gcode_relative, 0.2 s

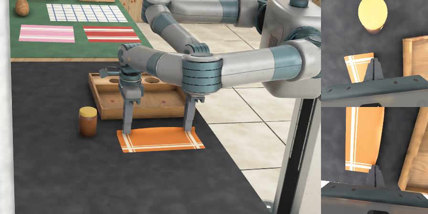R 406 108 21, 0 0 -100, 13 -99 0, 2. L 614 135 20, 0 0 -100, 13 -99 -1, 2. Base. Camera 776 1688 835, -15 -89 -42, -99 13 9

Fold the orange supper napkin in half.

T1 G91 G1 X0.1 Y-0.4 Z0.2 A0.0 B0.0 C0.0 S41.7
T2 G91 G1 X0.6 Y-0.6 Z-0.4 A0.1 B0.1 C0.5 S41.7
